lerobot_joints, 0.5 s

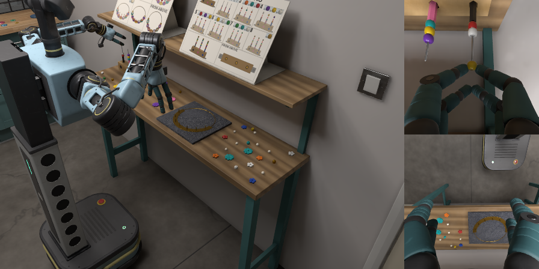R joints 66 110 -29 136 124 -108 -54, 251 -350 1072, 0 0 -100, 0 100 0, 112, tips 19 -66 131, 19 66 131, -19 66 131, -19 -66 131. L joints 37 83 -34 97 -108 41 106, 600 477 983, 80 -1 -60, 0 100 0, 8, tips 18 12 130, 19 -12 131, -19 -7 129, -19 7 129. Torso joints 636. Base. Camera -361 -1271 1706, 55 60 -58, 74 -67 1
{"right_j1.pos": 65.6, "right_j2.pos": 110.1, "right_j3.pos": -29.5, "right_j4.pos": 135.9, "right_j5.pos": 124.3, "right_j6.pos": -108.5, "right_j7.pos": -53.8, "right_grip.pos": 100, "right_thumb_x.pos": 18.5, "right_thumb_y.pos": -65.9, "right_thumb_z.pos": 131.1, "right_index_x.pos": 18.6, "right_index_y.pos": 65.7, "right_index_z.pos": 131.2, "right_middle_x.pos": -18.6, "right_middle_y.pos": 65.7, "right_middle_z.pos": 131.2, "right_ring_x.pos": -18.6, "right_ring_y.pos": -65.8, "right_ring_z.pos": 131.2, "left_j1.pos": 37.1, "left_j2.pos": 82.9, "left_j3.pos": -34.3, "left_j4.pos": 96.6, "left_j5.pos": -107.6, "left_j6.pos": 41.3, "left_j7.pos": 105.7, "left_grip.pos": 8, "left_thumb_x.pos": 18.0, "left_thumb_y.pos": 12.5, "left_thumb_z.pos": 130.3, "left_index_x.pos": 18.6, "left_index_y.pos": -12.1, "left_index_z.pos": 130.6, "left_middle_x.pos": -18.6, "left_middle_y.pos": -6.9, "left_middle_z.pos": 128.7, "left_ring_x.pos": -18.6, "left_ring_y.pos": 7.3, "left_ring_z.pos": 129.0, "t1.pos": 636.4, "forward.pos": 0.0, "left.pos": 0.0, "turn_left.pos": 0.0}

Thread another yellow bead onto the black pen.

{"right_j1.pos": 65.6, "right_j2.pos": 110.1, "right_j3.pos": -29.4, "right_j4.pos": 135.9, "right_j5.pos": 124.3, "right_j6.pos": -108.5, "right_j7.pos": -53.8, "right_grip.pos": 100, "right_thumb_x.pos": 18.5, "right_thumb_y.pos": -65.8, "right_thumb_z.pos": 131.2, "right_index_x.pos": 18.6, "right_index_y.pos": 65.7, "right_index_z.pos": 131.2, "right_middle_x.pos": -18.6, "right_middle_y.pos": 65.7, "right_middle_z.pos": 131.2, "right_ring_x.pos": -18.6, "right_ring_y.pos": -65.7, "right_ring_z.pos": 131.2, "left_j1.pos": 35.8, "left_j2.pos": 83.2, "left_j3.pos": -35.0, "left_j4.pos": 96.6, "left_j5.pos": -108.2, "left_j6.pos": 39.4, "left_j7.pos": 106.3, "left_grip.pos": 0, "left_thumb_x.pos": 18.0, "left_thumb_y.pos": 8.0, "left_thumb_z.pos": 128.6, "left_index_x.pos": 19.6, "left_index_y.pos": -4.3, "left_index_z.pos": 127.6, "left_middle_x.pos": -18.6, "left_middle_y.pos": -5.5, "left_middle_z.pos": 127.7, "left_ring_x.pos": -18.6, "left_ring_y.pos": 5.6, "left_ring_z.pos": 127.7, "t1.pos": 636.4, "forward.pos": 0.0, "left.pos": 0.1, "turn_left.pos": 0.0}
